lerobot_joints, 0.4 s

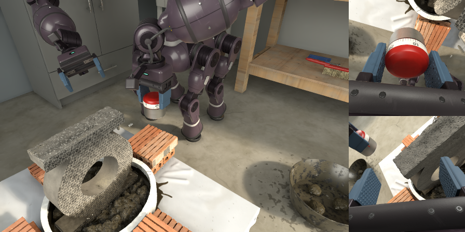R joints 93 38 -71 93 29 -15 40, 703 141 433, 30 86 -40, 87 -42 -26, 94. L joints 70 87 -51 113 68 -65 57, 632 361 412, 0 0 -100, 12 -99 0, 61. Torso joints 8. Camera 1028 761 748, -63 -52 -58, -64 77 0
{"right_j1.pos": 93.2, "right_j2.pos": 38.3, "right_j3.pos": -71.0, "right_j4.pos": 92.8, "right_j5.pos": 29.3, "right_j6.pos": -15.0, "right_j7.pos": 40.0, "right_grip.pos": 100, "left_j1.pos": 69.8, "left_j2.pos": 87.2, "left_j3.pos": -50.8, "left_j4.pos": 113.4, "left_j5.pos": 68.0, "left_j6.pos": -64.7, "left_j7.pos": 57.3, "left_grip.pos": 65, "t1.pos": 7.6}

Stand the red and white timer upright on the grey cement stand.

{"right_j1.pos": 97.8, "right_j2.pos": 35.4, "right_j3.pos": -81.4, "right_j4.pos": 77.1, "right_j5.pos": 28.0, "right_j6.pos": 14.4, "right_j7.pos": 35.5, "right_grip.pos": 100, "left_j1.pos": 81.1, "left_j2.pos": 75.1, "left_j3.pos": -51.8, "left_j4.pos": 107.8, "left_j5.pos": 67.0, "left_j6.pos": -76.4, "left_j7.pos": 60.0, "left_grip.pos": 54, "t1.pos": 8.6}
